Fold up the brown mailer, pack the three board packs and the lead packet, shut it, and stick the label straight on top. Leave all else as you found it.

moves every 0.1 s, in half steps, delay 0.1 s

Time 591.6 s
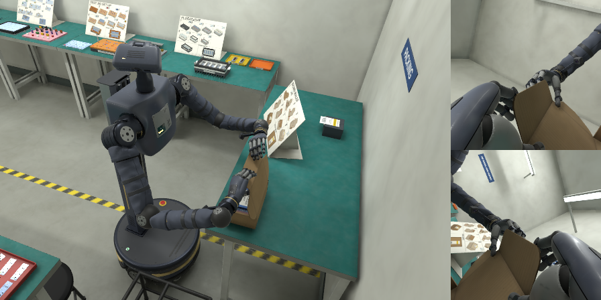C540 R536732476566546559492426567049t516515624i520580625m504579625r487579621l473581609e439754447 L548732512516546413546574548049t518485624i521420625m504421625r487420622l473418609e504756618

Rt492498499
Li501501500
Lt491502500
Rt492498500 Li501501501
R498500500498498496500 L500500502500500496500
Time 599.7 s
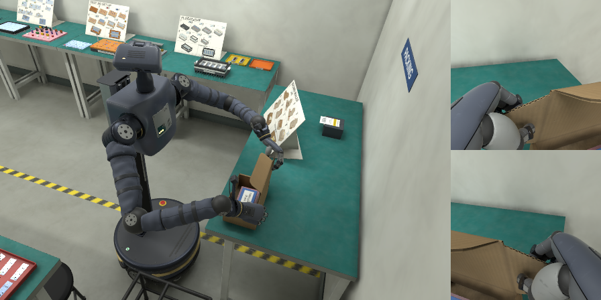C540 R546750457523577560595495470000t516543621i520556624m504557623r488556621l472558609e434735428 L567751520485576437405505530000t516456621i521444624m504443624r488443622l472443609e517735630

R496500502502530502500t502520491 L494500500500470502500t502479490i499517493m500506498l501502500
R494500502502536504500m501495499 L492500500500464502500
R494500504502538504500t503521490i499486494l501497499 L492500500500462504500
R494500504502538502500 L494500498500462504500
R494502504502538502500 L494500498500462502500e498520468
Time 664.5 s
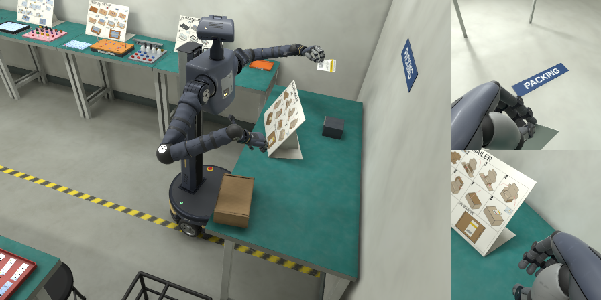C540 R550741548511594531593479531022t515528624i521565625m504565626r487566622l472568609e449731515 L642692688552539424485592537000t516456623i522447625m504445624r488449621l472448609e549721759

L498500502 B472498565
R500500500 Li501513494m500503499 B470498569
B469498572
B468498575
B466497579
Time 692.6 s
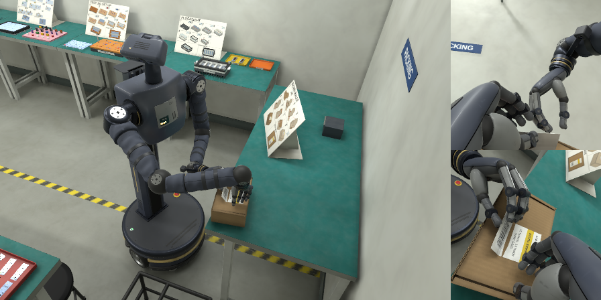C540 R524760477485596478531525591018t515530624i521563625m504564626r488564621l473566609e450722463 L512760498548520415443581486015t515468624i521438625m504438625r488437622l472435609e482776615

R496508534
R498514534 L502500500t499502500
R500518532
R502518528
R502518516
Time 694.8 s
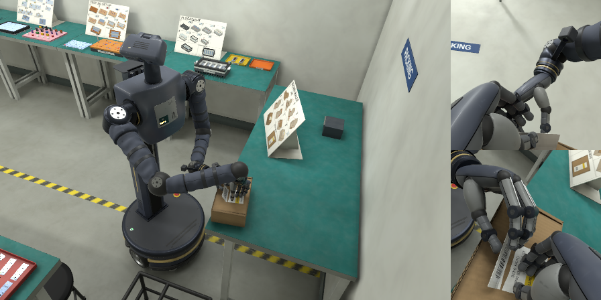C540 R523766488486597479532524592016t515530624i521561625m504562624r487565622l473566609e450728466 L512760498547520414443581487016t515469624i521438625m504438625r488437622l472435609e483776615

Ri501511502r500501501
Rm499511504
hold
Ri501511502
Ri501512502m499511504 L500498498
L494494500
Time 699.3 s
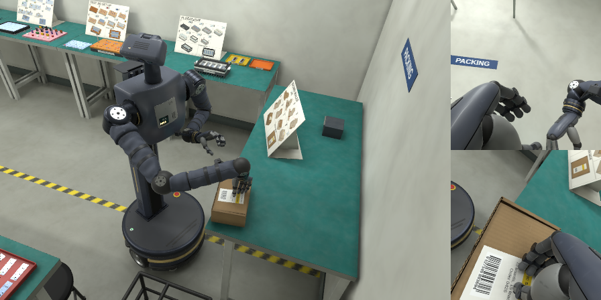C540 R525766494486597479532525591017t515530624i521562625m504563625r488565622l473566609e452728468 L501741538547520414443581487045t515483624i521423625m504423625r487422622l472420609e482762654

R470516508500500500500i501509502r500499500e472514482
R462516508498500500500m500515505
R458518506498500500500m500513505
R458520502500498500500i500504501m500510504
R460522498500498502500i500502500m500508504 L502500498
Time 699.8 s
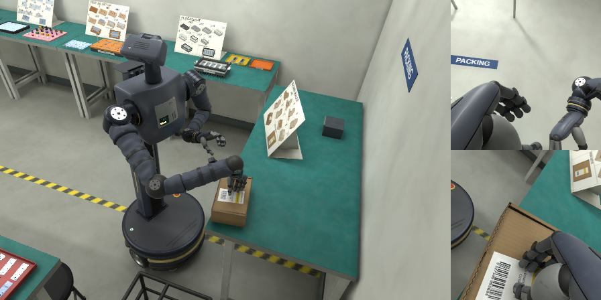C540 R520765496489597478533524591023t515530624i521568626m504569626r487564622l473566609e446730464 L501741539547520414443581487045t515483624i521423625m504423625r487422622l472420609e482762654

R466522490498500502500i500501500
R472522480i501500500m501506503
R478522468i501499500m501504503
R482522460i500498500m501502503
R486522458i500497500m500501503
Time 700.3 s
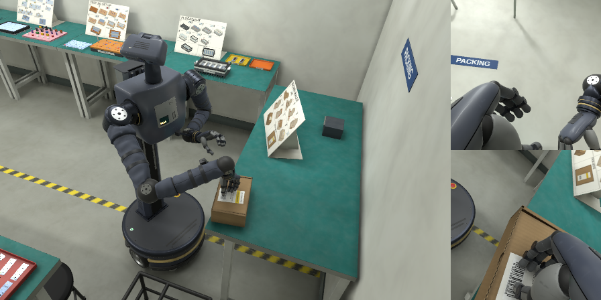C540 R513765494492597479533523592024t515530624i522568626m504570627r487564622l473566609e439733460 L501740539547520414443581487045t515483624i521423625m504423625r487422622l472420609e482762654

R488522458i500497499m500501502
R488520456i500497499m500501502
R490520458
R492518472m499503502
hold
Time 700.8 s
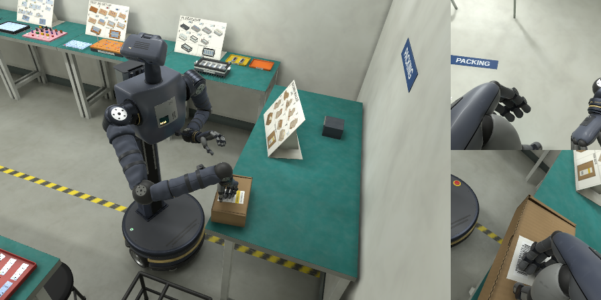C540 R511766485492597478533523592019t515530624i521564625m505564626r487564622l473566609e436732458 L501740539547520414443581487045t515483624i521423625m504423625r487422622l472420609e482762654

R496516490
hold
R498512490
R496492484
R494470476t500497500i499503500m500507503r500502500l500503500
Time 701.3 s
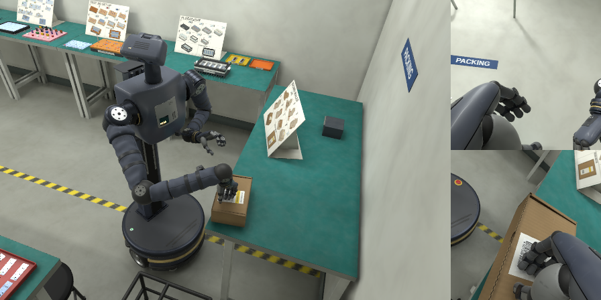C540 R510765483490597478533524591019t515530624i521563625m504566627r487564622l473566609e436731457 L501741539547520414443581487045t515483624i521423625m504423625r487422622l472420609e482762654

R492450456i500503500m500504500
R487440436t500496500i500504500m500500498r500504500l500504500
R483438422t500496500i500504500m500500498r500504500l500503500
R481440416t500496500i500504500r500504500l500503500
R481452416t500494500i500505500m500504499r500505500l500505500
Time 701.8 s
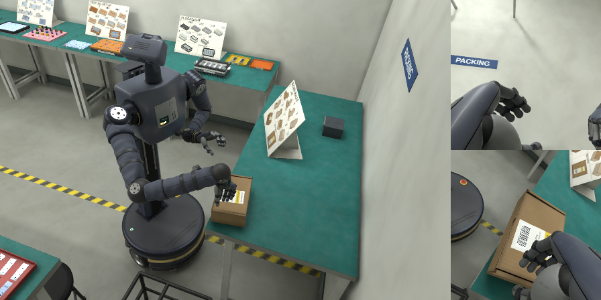C540 R507750465490597478533524591030t515525624i521569625m504570626r487570622l473571609e433722451 L501740538547520414443581487045t515483624i521423625m504423625r487422622l472420609e482762654

R479464420t500496500
R477468420t500493500i500507500m500507500r500507500l500507500e482456478
R479470424i500505500e480450478
R486482452
hold
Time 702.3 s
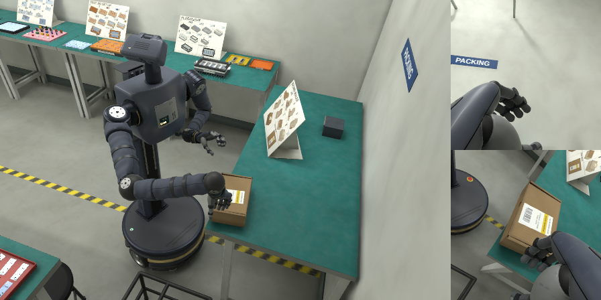C540 R501742446490597478533524591045t515517624i521577625m504577626r487578622l473579609e429712447 L501741538547520414443581487045t515483624i521423625m504423625r487422622l472420609e482762654

hold
hold
hold
hold
R500500500
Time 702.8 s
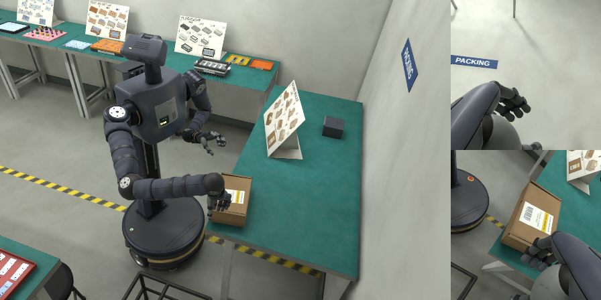C540 R502742446490597478533525591046t515516624i521577625m504577626r487578622l473580609e429712447 L501741538547520414443581487045t515483624i521423625m504423625r487422622l472420609e482762654

hold
hold
hold
hold
hold
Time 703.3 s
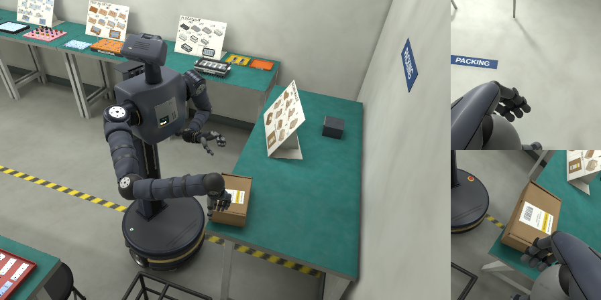C540 R502742446490597478533525591046t515516624i521577625m504577626r487578622l473580609e429712447 L501741538547520414443581487045t515483624i521423625m504423625r487422622l472420609e482762654

done
